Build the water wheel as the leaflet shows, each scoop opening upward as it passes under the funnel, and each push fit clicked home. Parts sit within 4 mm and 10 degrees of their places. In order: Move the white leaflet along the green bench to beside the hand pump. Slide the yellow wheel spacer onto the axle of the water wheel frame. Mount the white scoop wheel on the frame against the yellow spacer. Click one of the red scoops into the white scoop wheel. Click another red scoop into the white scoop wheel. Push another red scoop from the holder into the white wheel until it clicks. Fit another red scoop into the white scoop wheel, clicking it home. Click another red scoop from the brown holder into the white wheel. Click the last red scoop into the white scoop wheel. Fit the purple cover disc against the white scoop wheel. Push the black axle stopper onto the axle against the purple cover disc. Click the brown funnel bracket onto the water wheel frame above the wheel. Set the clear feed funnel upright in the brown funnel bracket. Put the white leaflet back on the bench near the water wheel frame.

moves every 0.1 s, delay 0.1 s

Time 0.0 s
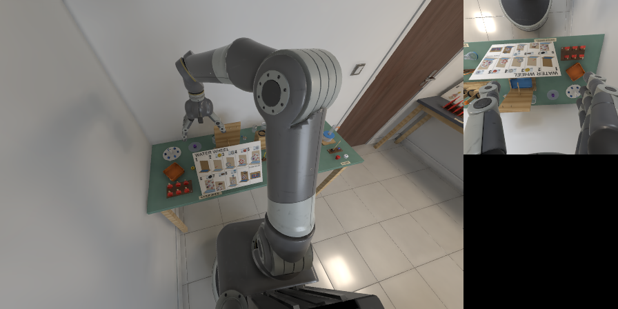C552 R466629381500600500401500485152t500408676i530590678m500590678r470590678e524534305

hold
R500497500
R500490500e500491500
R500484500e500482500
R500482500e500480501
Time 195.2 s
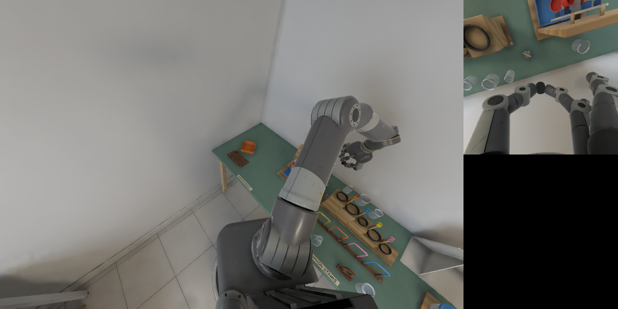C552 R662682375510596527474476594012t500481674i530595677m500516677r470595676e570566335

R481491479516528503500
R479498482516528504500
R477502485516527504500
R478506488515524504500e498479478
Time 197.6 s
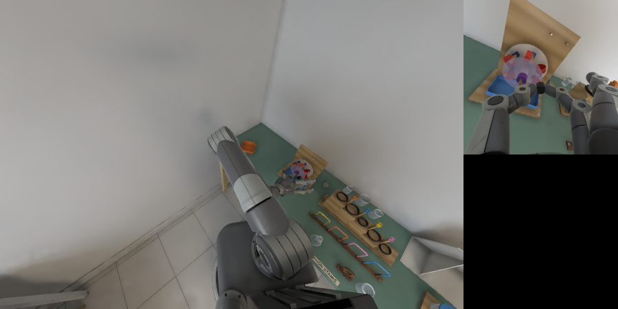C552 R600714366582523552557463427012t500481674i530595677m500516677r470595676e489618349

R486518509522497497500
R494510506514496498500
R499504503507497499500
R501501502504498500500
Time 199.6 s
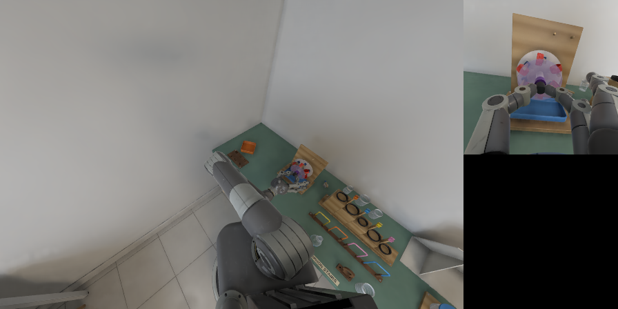C552 R600722377581498559558489419012t500481674i530595677m500516677r470595676e485645344

R507500505
R509500507
R509500507
R509499507
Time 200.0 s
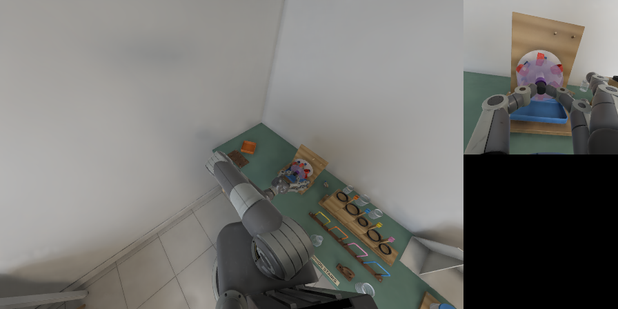C552 R602722378581498559558489419012t500482674i530595677m500517677r470595676e486645345

hold
R508499506
R504500502
R499500498
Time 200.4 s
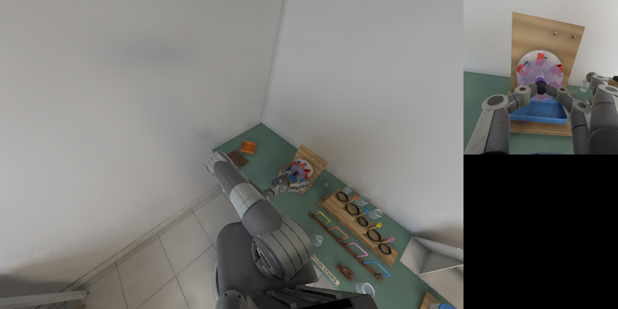C552 R601722378581498559558489419012t500482674i530595677m500517677r470595676e486645345

R498500498
R498500498
hold
R498500499
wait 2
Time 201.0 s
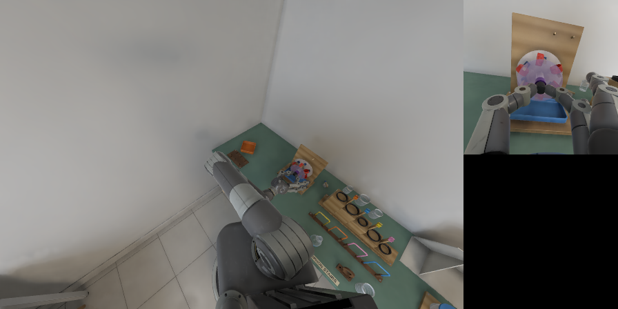C552 R600722377581498559558490419012t500481674i530595677m500517677r470595676e485645344

R499500499
R500500500t500524489m500463480
Rt500508497m500486495
Rt500499500m500501500
R500500500t500498500m500502500
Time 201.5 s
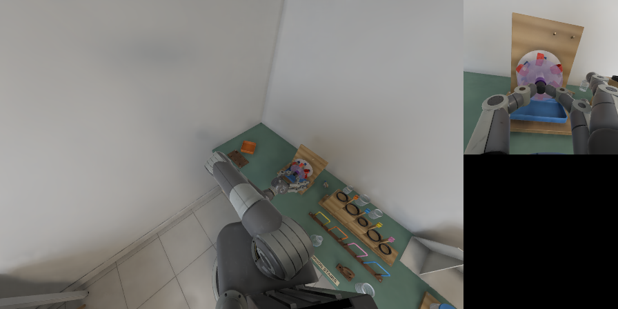C552 R600722377581498559558489419015t500480675i530595677m500518678r470595676e485645344

Rt500497500m500502500
R501500500m500501500
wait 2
R499500499t500497500i500502499m500504500r500502499
R493500495t500493500i500516491m500508500r500515492
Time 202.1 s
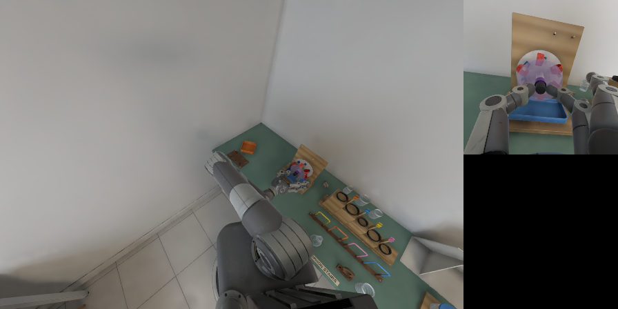C552 R601722377581498559558489419020t500477675i530595677m500520678r470595676e485645344

R486499490500500501500t500498501i500517491m500503500r500517491
R479497485499501504500t500499501i500516490r500516490e488482497
R478494483497502508500i500514490m500499500r500515489e487468499
R488488489495505515500i500511491r500513490e488449501
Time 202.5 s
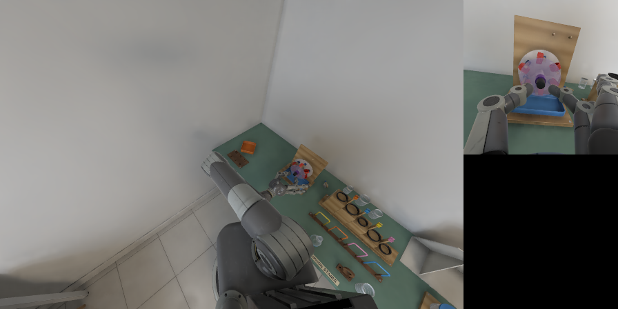C552 R595722373581501558558491419028t500474675i530611668m500525678r470611668e481642343

R499481496493507521500i500509492e494432503
R508479497493509522500t500499500i500505495r500505496
R514481495493510521500e514435504
R518484494493510520500e518442501
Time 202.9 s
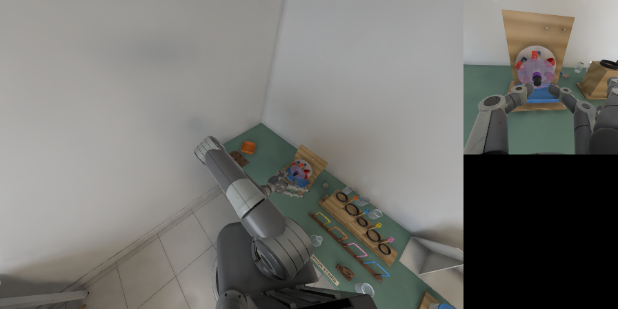C552 R594716369582532547550500413028t500474676i530623658m500524678r470624658e481610344

R518484490494511519500
R523484485494513519500i500501500
R527486481494514520500
R529487472495517522500
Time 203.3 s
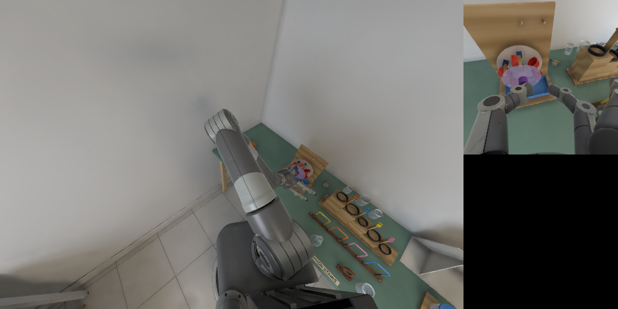C552 R603709363576558529533504406028t500473676i530625656m500524678r470624657e502581346

R531489462495521523500
R534492454495523523500
R533495449497523521500
R530498445498522518500
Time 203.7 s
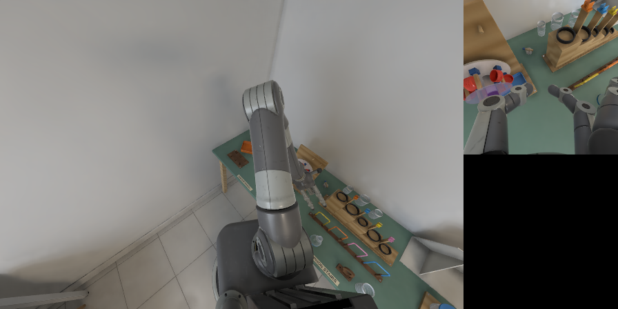C552 R614706348560579506506504400028t500473676i530625657m500524678r470624657e525564341

R528501443499521516500
R524503445500519513500
R521505447501517511500
R518506448502516509500e549497477
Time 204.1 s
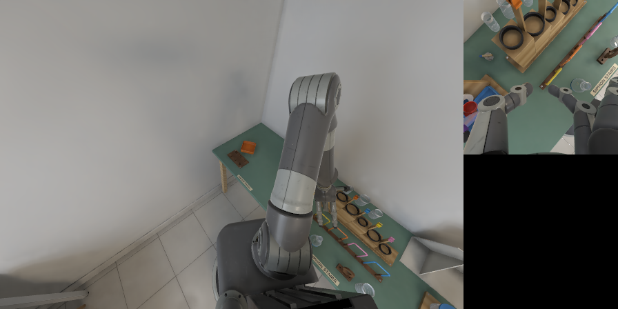C552 R627706320537592489471500404028t500473676i530625657m500524678r470624657e559554329

R517507448502515508500e546499476
R516508449503514507500e544502475
R516509447504513507500e544504474
R514511447504513507500e542508475
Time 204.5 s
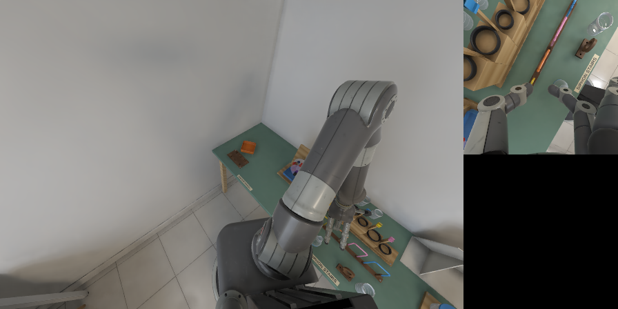C552 R633709300525596485452499412028t500473676i530625657m500524678r470624657e574554321

R513513444505513506500e541513476
R513515441506513506500e543517473
R513517442506512506500e545518465
R511519444506512506500
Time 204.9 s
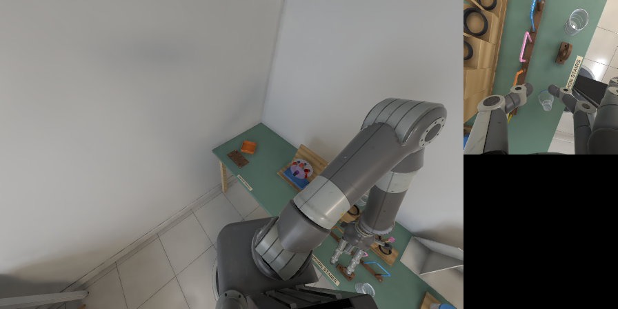C552 R640716273511599490434500425028t500473676i530625657m500524678r470624657e598562306

R508520453506510505500e538519459
R506519463505508504500e530518464
R504515476504507503500
R502512487503505503500
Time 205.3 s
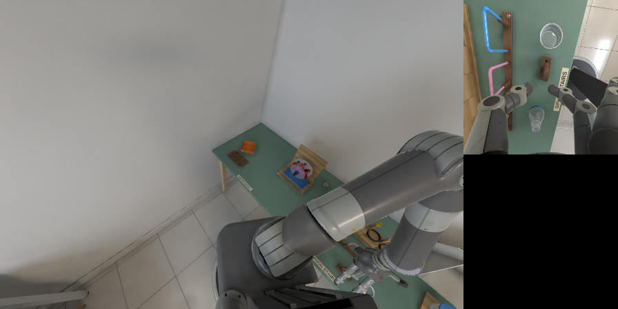C552 R643724256503600497425500434028t500473676i530625657m500524678r470624657e610568294

R501508495
R500505498501501501500
R500502499500501500500
hold
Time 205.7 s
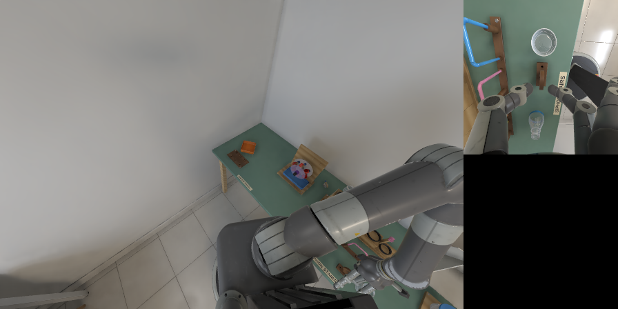C552 R643728252500600500421500438028t500473676i530625657m500524678r470624657e614573290

hold
hold
hold
R499511500
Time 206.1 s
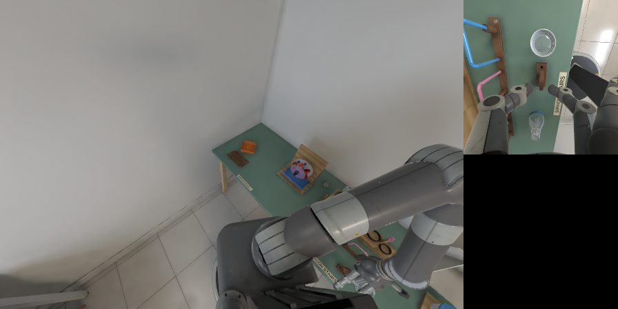C552 R644728252500600500421500439028t500473676i530625657m500524678r470624657e614573290

R499523499
R499529499501500500500
R500527500
R499520501
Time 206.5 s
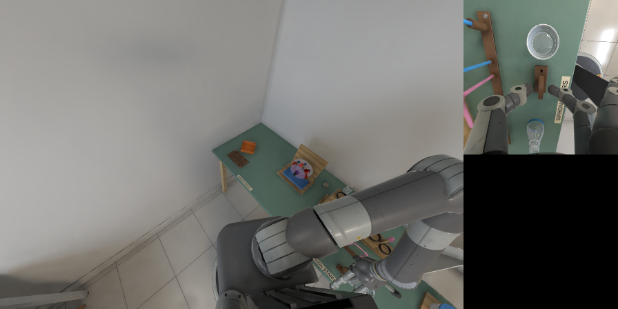C552 R643738251500600500421500439028t500473676i530625657m500524678r470624657e618579288

R500513501
R500507500
R500504500
R500502500
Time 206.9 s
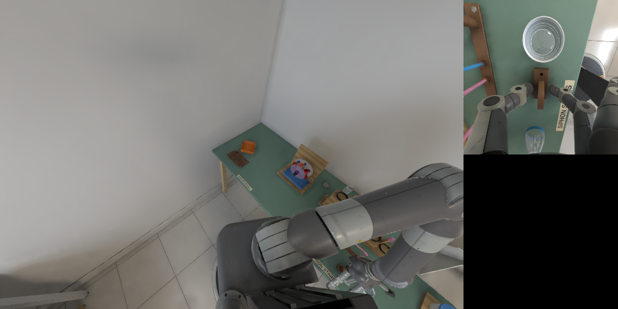C552 R643743252500600501421500438028t500473676i530625657m500524678r470624657e621584285

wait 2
Rt500504500m500497500
Rm500496500
Rt500504500
Rt500504500m500496500
